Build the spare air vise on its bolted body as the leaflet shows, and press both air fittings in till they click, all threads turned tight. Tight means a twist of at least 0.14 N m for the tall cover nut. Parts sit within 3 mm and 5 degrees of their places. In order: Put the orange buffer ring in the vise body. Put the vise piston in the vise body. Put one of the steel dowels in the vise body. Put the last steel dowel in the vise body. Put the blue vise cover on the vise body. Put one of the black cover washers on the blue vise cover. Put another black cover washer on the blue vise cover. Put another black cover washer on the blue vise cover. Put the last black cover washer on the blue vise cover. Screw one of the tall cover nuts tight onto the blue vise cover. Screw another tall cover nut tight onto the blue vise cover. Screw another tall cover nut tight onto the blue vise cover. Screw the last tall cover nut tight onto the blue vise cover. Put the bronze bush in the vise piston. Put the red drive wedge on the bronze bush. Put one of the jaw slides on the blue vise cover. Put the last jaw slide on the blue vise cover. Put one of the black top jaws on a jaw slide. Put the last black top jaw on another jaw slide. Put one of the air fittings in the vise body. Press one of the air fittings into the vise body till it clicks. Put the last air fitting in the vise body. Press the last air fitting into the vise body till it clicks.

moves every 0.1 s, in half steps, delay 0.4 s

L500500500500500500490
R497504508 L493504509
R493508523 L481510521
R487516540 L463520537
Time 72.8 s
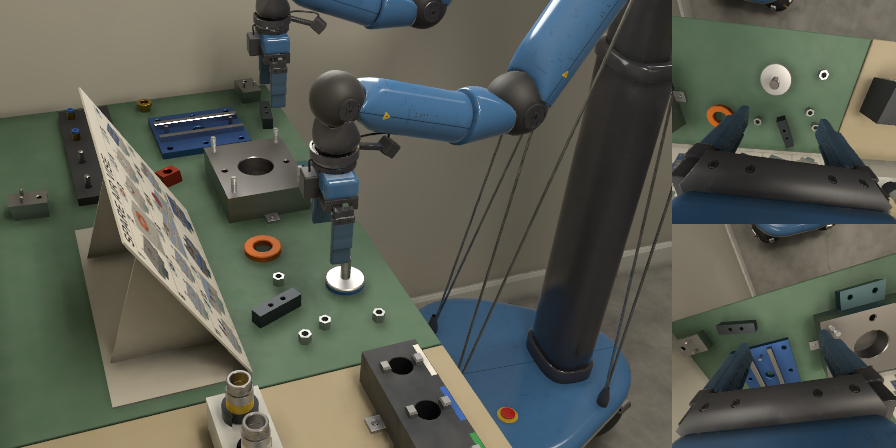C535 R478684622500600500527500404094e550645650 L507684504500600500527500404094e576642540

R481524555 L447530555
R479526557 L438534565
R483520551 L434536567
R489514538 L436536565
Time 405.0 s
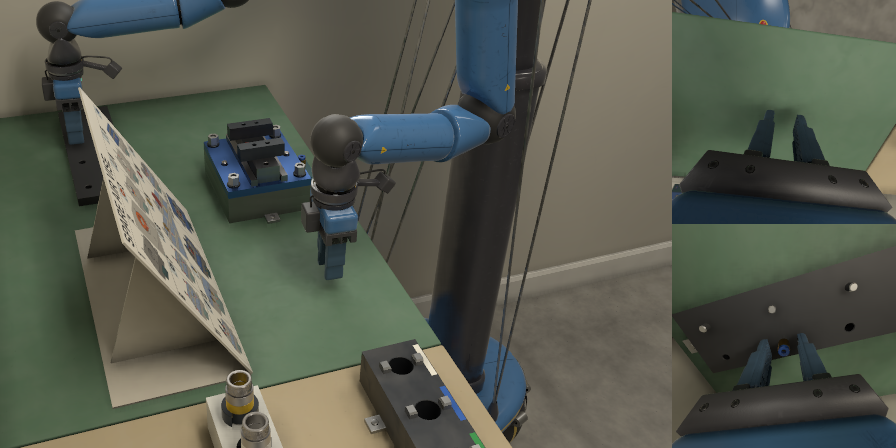C535 R382706613500600500528500404034e458632634 L507705513499600500529500404029e570659562

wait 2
R502478500
R508458497
R533448492
R564446483
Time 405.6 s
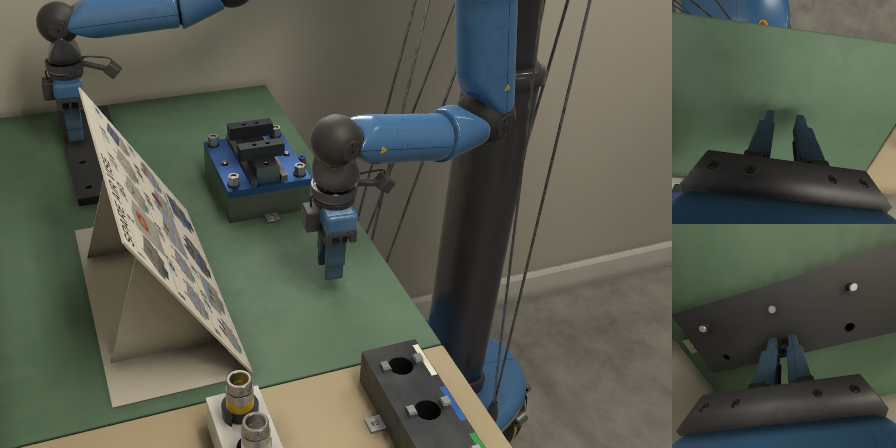C535 R382706613500600500528500404015e458632634 L507705513499600500529500404029e570659562

R586452479
R594460476
R596464475
R594464476500500500500
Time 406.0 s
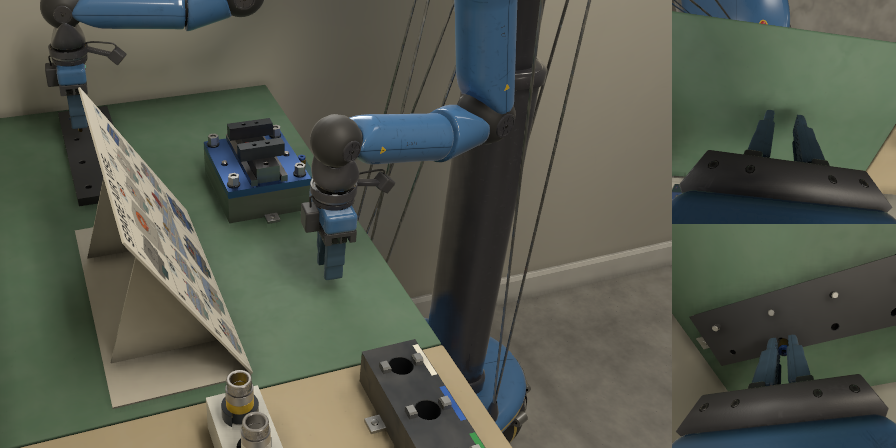C535 R387697612500600500527500404015e462636634 L507705513500600500529500404029e570659562

R591464474495500509500
R589464472490500515500
R591464472488500518500
R593466472488498518500
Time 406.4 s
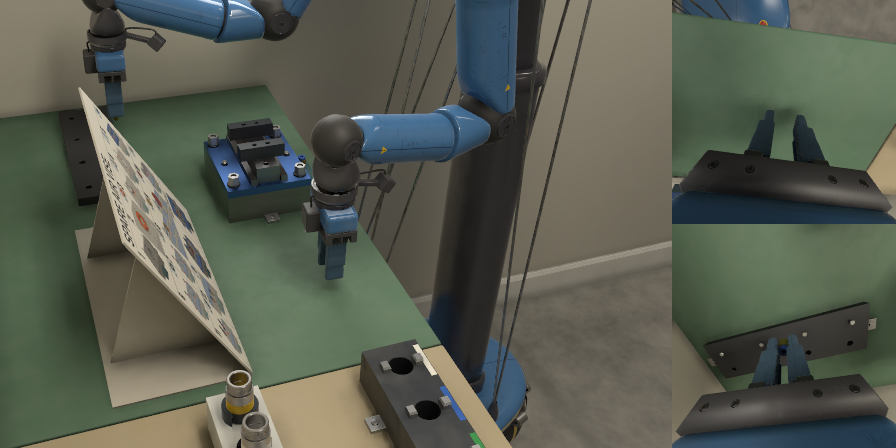C535 R407687606499600500527500404015e478648635 L508705513500600500529500404029e570659562

R593470472488498516500
R593472472487500510500
R595478471487500506500
R599484471488498504500
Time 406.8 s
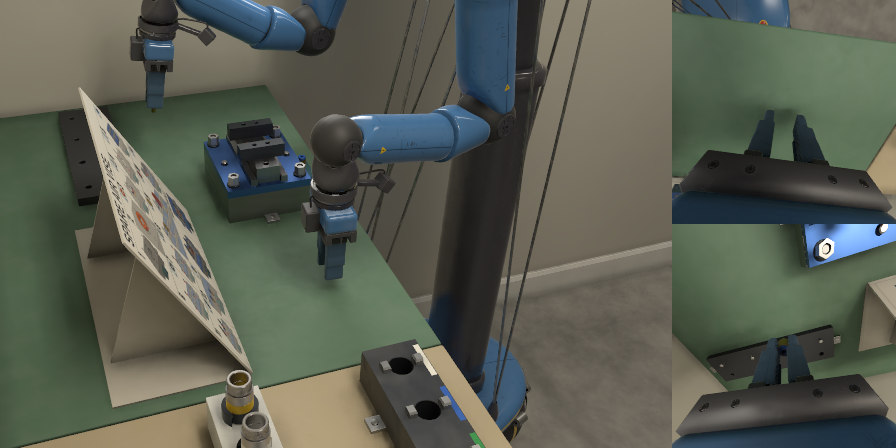C535 R427679600486599493528497404015e496656638 L507705513500600500529500404029e570659562

R601490471490498499500
R601494471491498495500
R603498470493498493500
R603500470493498491500
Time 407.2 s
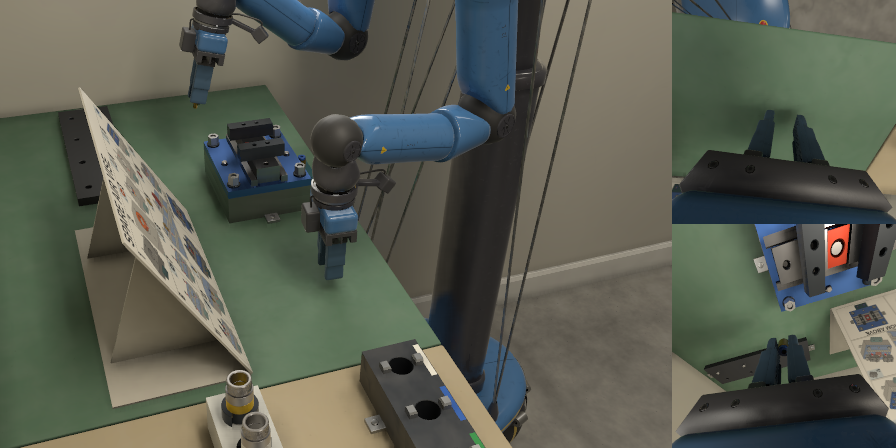C535 R448674594479596484529490405015e512660644 L507705513500600500529500404029e570659562

R603502472493498491500
R601508472496498488500
R594528477504498485500
R581554483514498484500
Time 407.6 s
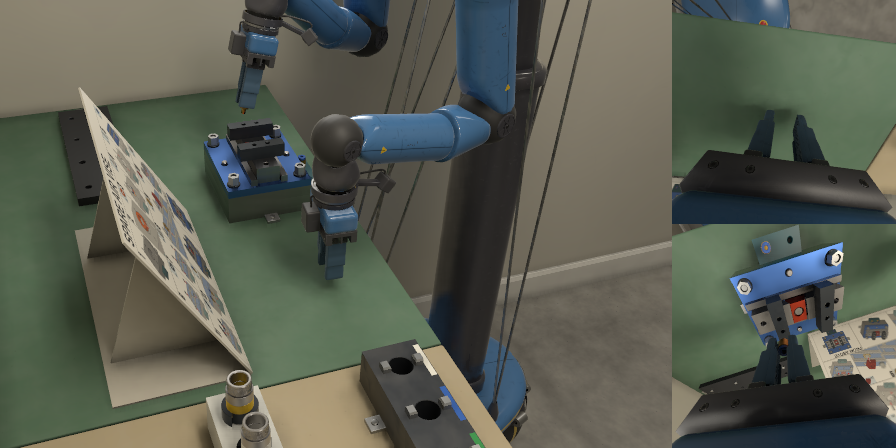C535 R471672587481596478529484406015e522661651 L507705513500600500529500404029e570659562

R551578491522500485500
R524588499526500486500
R511580505525500489500
R505564505519500491500
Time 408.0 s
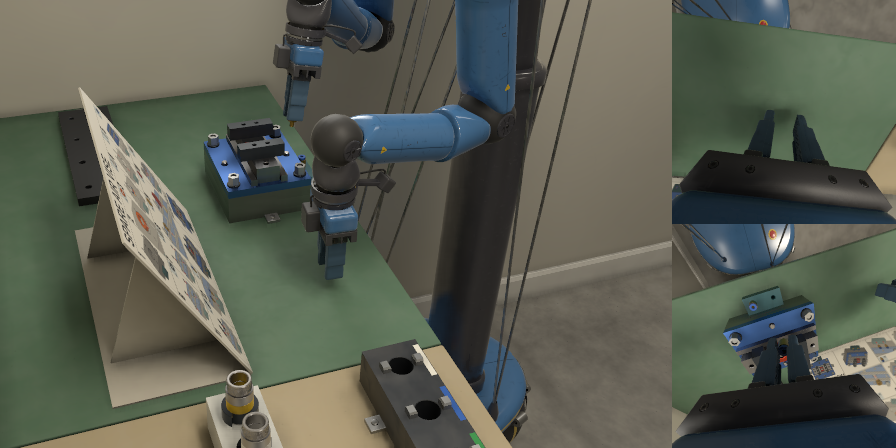C535 R492677582490597479529482406015e525661657 L508705513499600500529500404029e570659562

R502544502510500497500
R500528500
R500514502500500500500
hold
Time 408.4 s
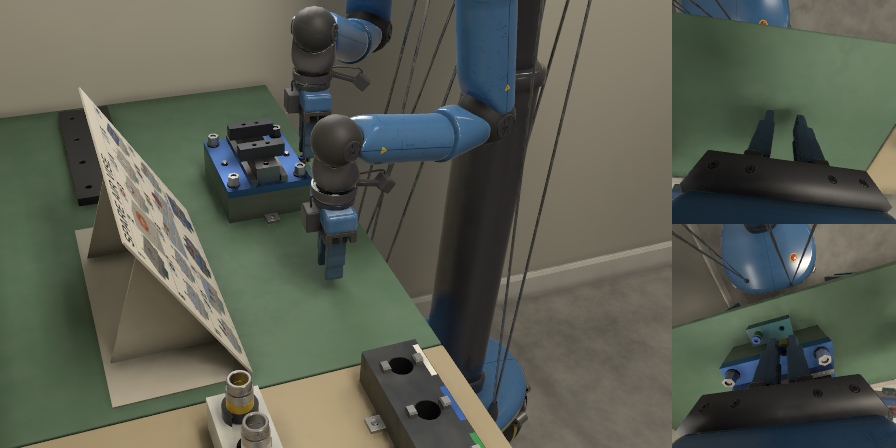C535 R497694582499600497528498404015e524661655 L507705513500600500529500404029e570659562

hold
hold
hold
R502502500
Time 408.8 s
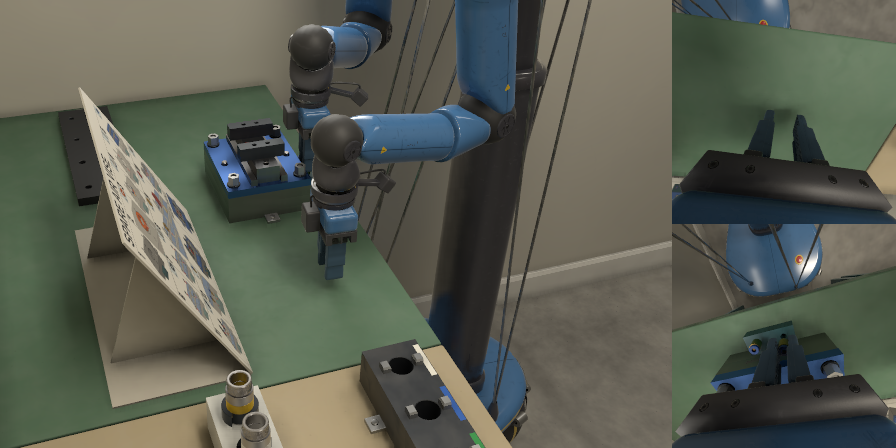C535 R497700582500600500528500404015e524661655 L507705513499600500529500404029e570659562

R502504500
R502508500
R500508500
R500508500
R500508500
R500508500
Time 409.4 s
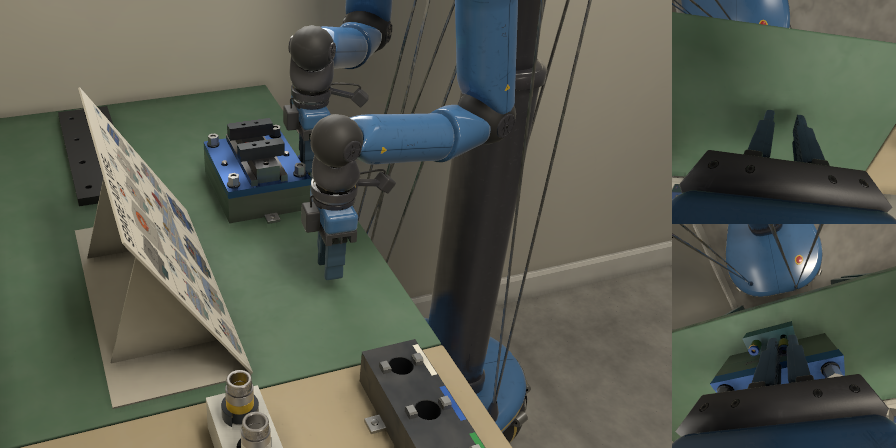C535 R497700582500600500528500404015e524661655 L507705513499600500529500404029e570659562

R500508500
R500512500
R500496500
hold
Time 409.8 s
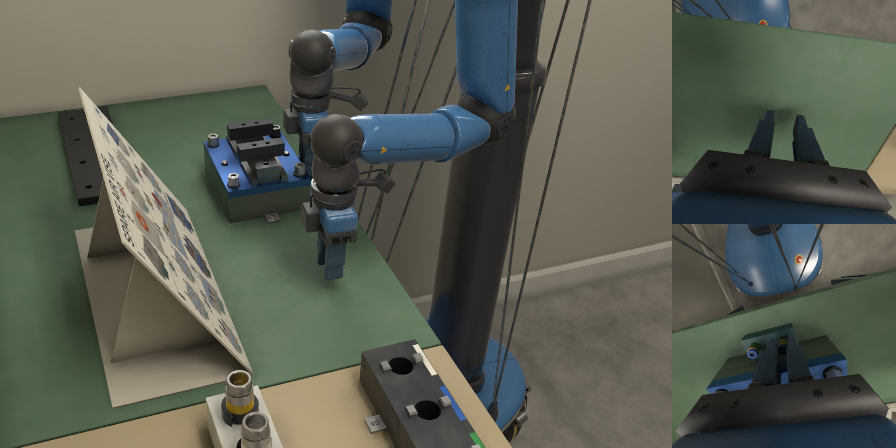C535 R497702582500600500528500404015e524661655 L507705513499600500529500404029e570659562

hold
hold
hold
hold
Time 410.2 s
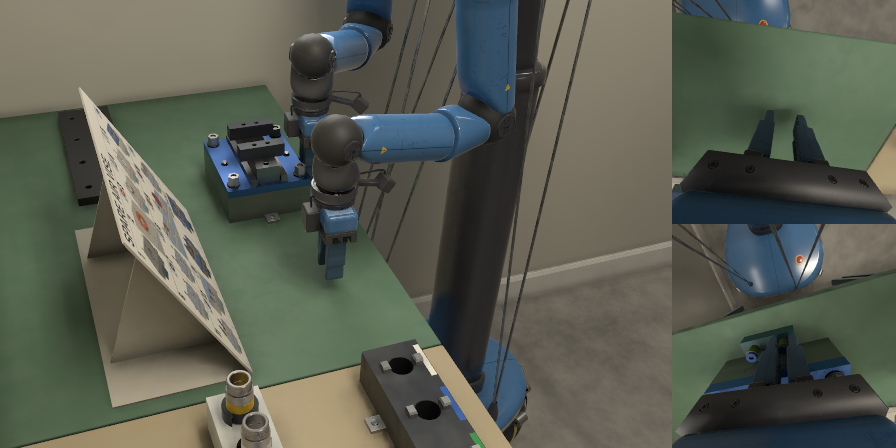C535 R497703582500600500528500404015e524661656 L507705513499600500529500404029e570659562

hold
R498498500
hold
hold
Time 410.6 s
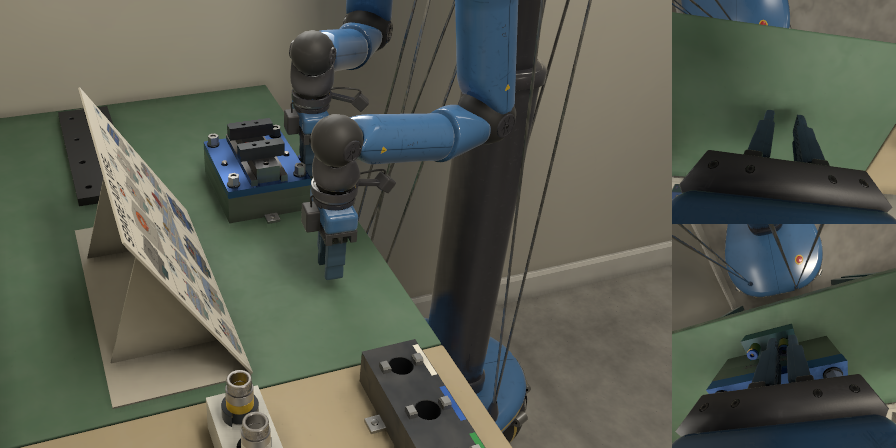C535 R497702582500600500528500404015e524661656 L507705513499600500529500404029e570659562

hold
R500504500
R500506500
R498510500
R498514500
R498510498
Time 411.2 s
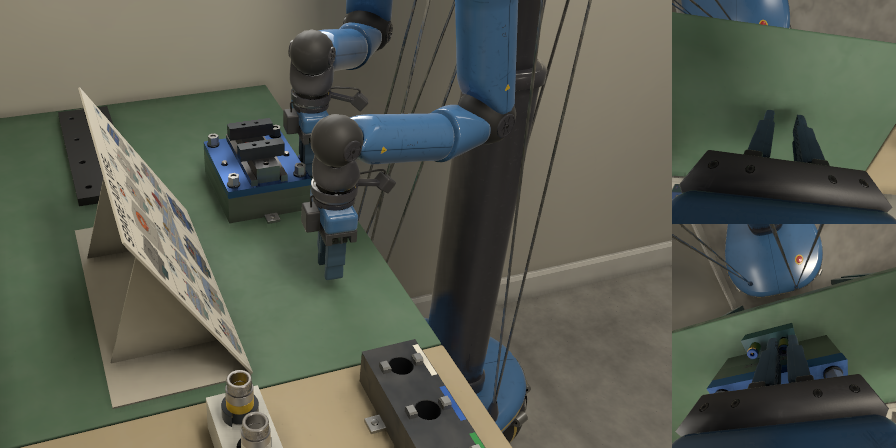C535 R497702582500600500528500404015e524661656 L507705513499600500529500404029e570659562

R498506500
hold
hold
R500500500
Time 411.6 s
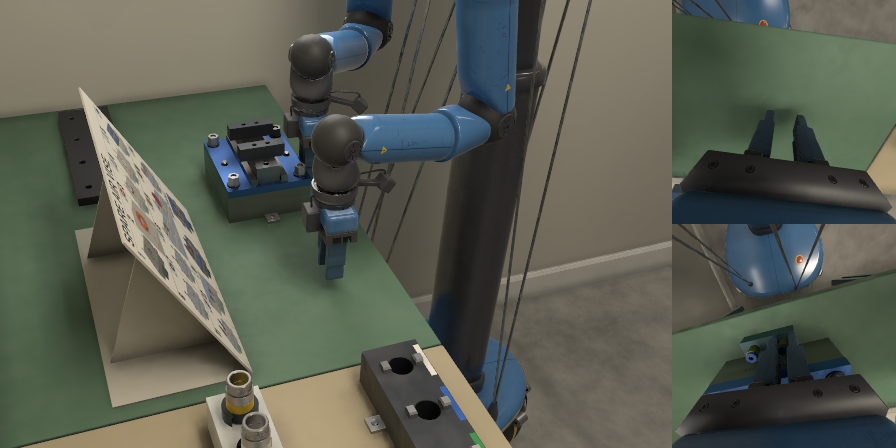C535 R497704582500600500528500404015e524661656 L508705513499600500529500404029e570659562

hold
hold
hold
hold
hold
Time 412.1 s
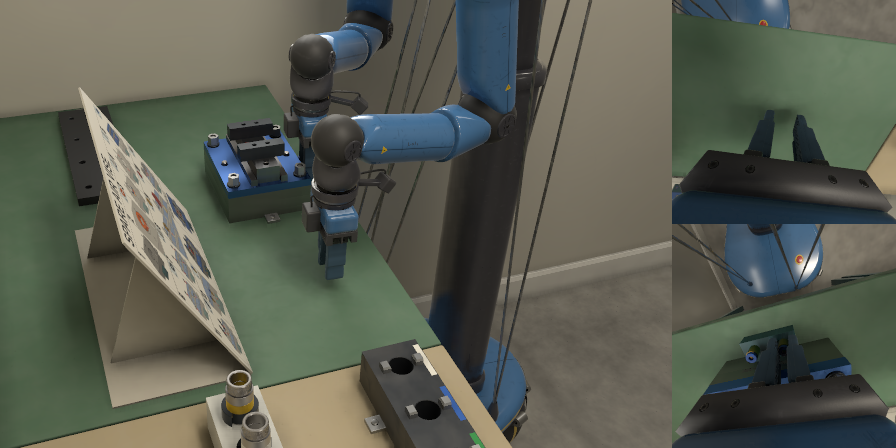C535 R497704582500600500528500404015e524661656 L508705513499600500529500404029e570659562

hold
hold
R500500500500500500510
R500502500
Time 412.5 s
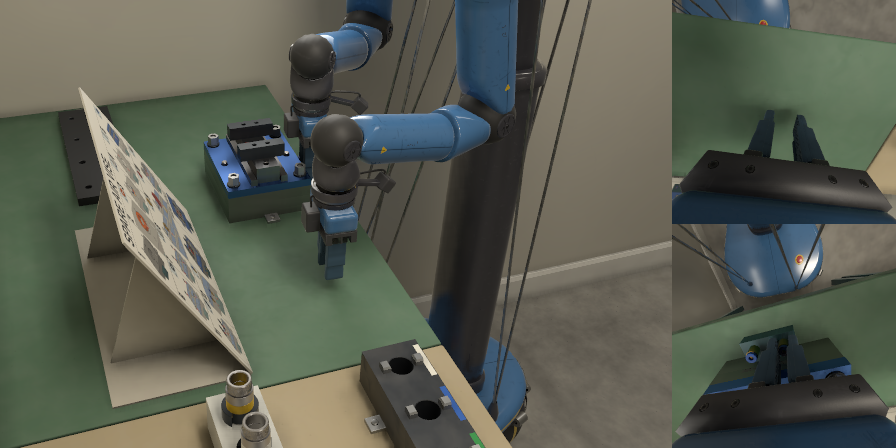C535 R497704582500600500528500404015e524661656 L507705513499600500529500404029e570659562

R498506500
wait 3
R500486500
R500472500
R500472500
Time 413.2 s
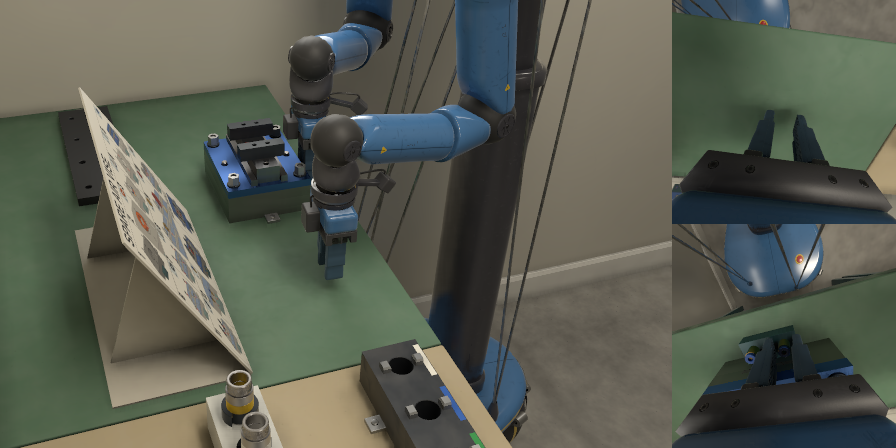C535 R497705582500600500528500404025e524661656 L507705513499600500529500404029e570659562

R500480500
R500488498
hold
hold
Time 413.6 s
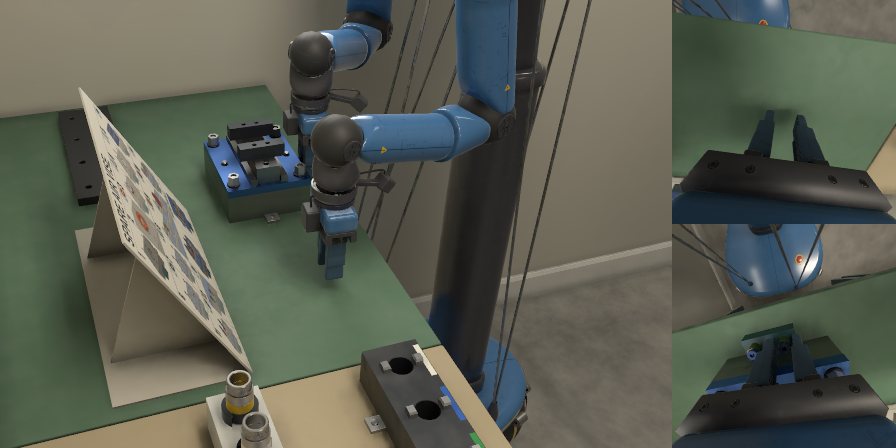C535 R497702582500600500528500404025e524661656 L507705513499600500529500404029e570659562

R500500500500500500475
hold
hold
hold
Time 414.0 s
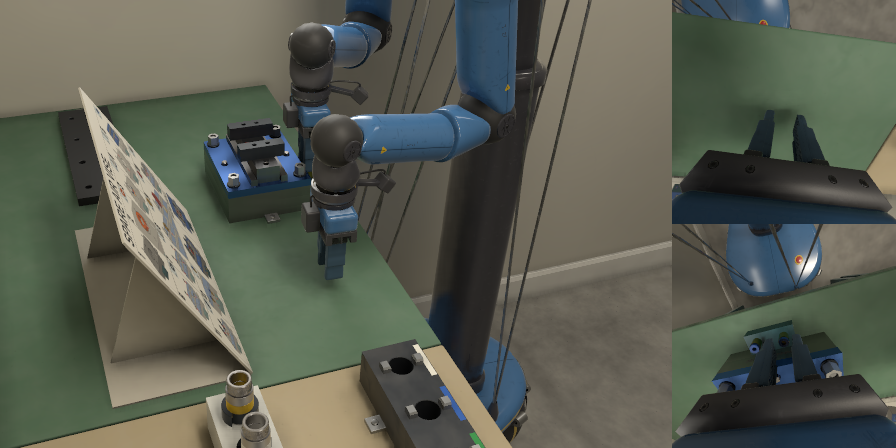C535 R497699582500600500528500404025e524661655 L507705513499600500529500404029e570659562

hold
hold
hold
R500504502
R500510500
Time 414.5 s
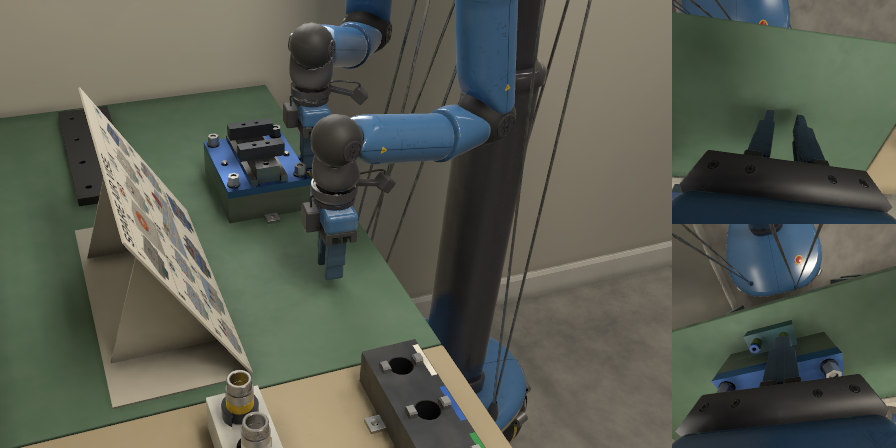C535 R497699582500600500528500404000e524661655 L507705513499600500529500404029e570659562

R500512500
R500510500
R500514500
R500518500
R500522500
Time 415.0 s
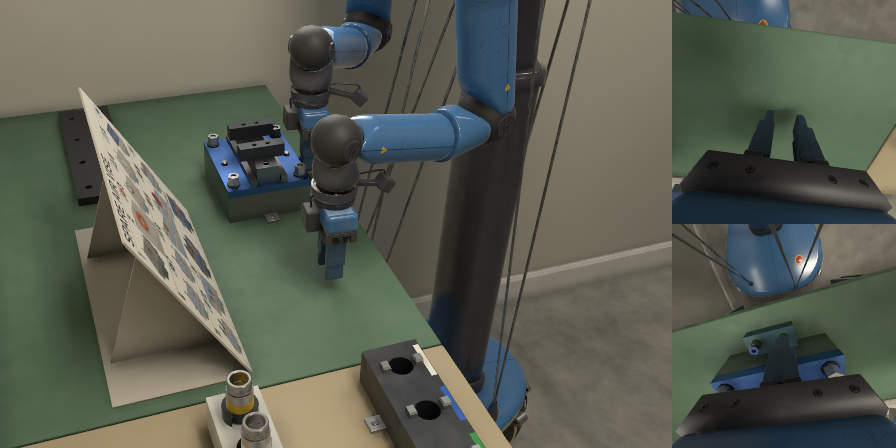C535 R497700582500600500528500404000e524661655 L507705513499600500529500404029e570659562

R500522500
R500522500
hold
hold
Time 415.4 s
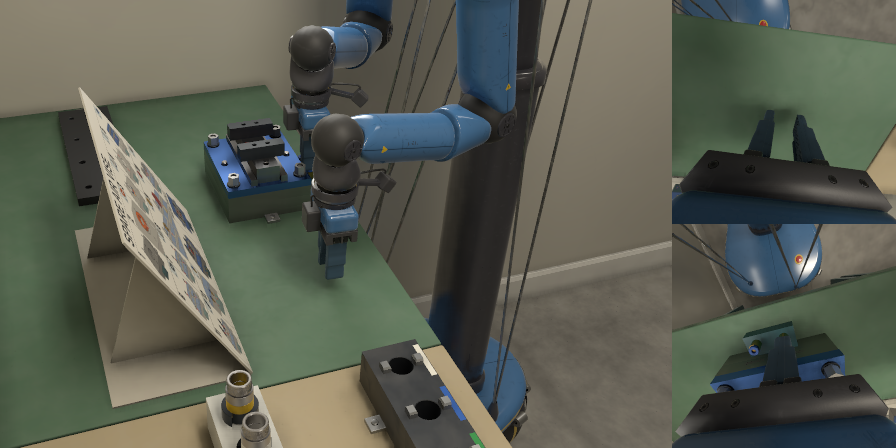C535 R497700582500600499528500404000e524661655 L508705513499600500529500404029e570659562

R500502500
R500478500
R496438501488500504500
R491410507477500509540
R481422537479500511540
R466450567487500510540
R457482584499500506540
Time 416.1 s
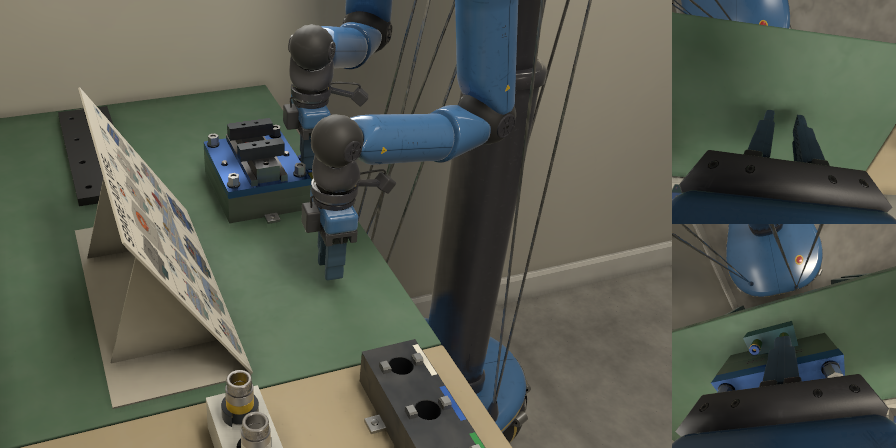C535 R497699582500600500528500404000e524662655 L507705513500600500529500404029e570659562

R454504593506500503540
R452512595510500501540
R454512595512500500537
R456514595510500501500
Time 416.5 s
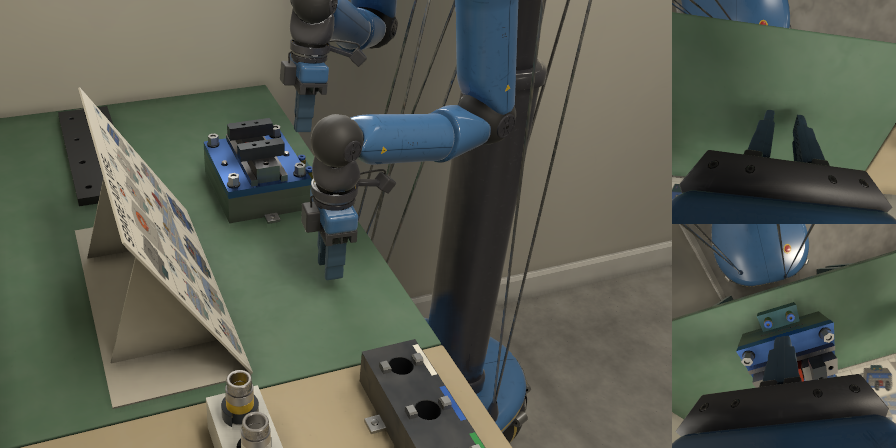C535 R493683590493599486528488405000e528661662 L508705513499600500529500404029e570659562

R457512590510502499500
R464510577508502499500
R470508562506500501500
R480506545
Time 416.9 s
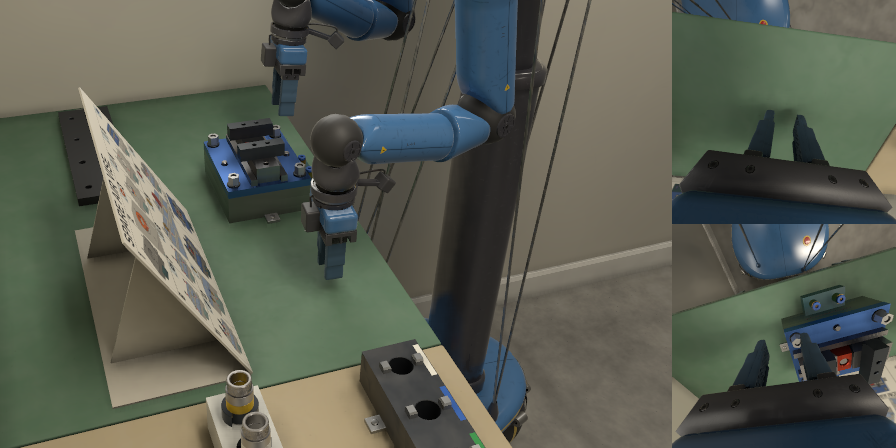C535 R482684610493599491529494404052e538659667 L507705513499600500529500404029e570659562

R488504528504500499500
R494502515
hold
hold
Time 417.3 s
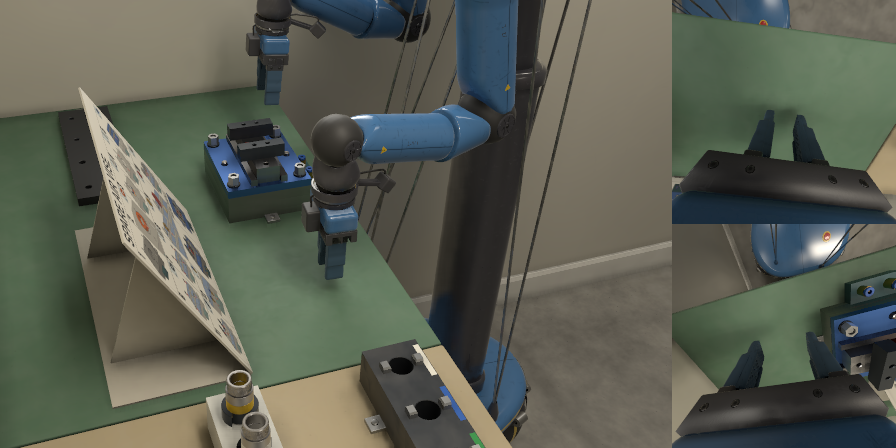C535 R475687627493600495528498404060e545658663 L507705513499600500529500404029e570659562

hold
hold
hold
hold
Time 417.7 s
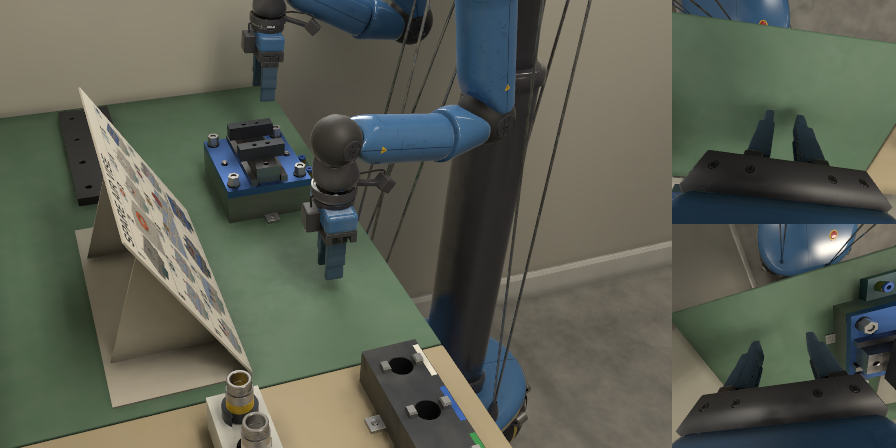C535 R473687631494600497528499404060e545658661 L507705513499600500529500404029e570659562

hold
hold
hold
hold
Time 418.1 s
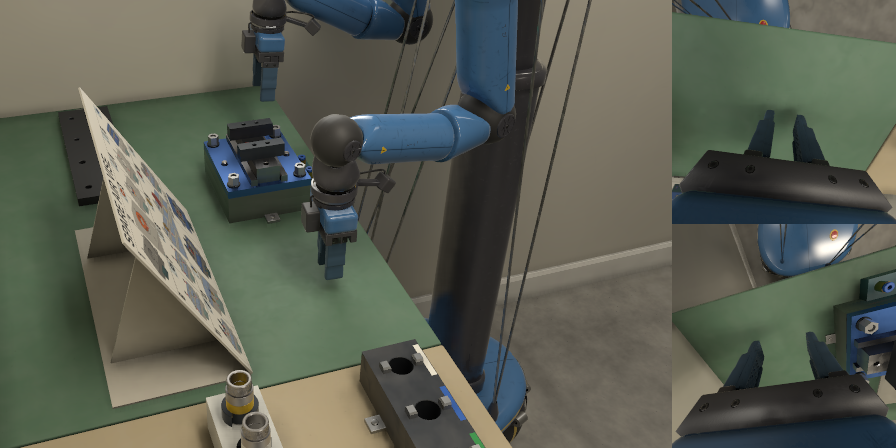C535 R473687631494600497528499404060e545658661 L507705513499600500529500404029e570659562

hold
hold
hold
hold
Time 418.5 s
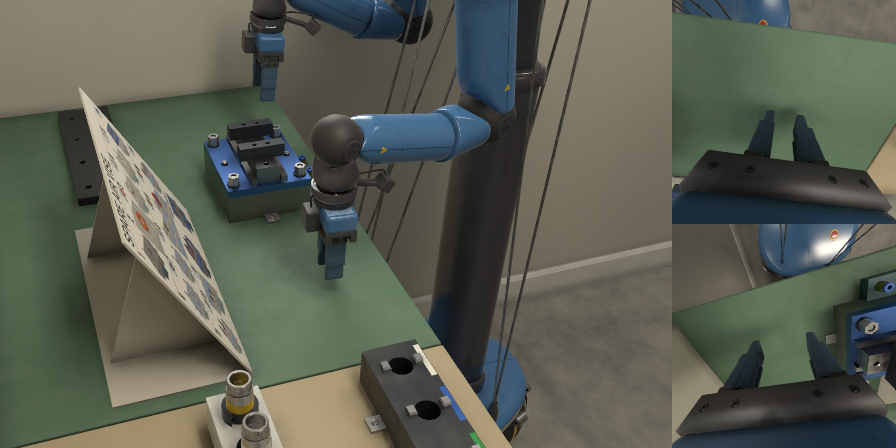C535 R473687631494600497528499404060e545658661 L507705513499600500529500404029e570659562

done
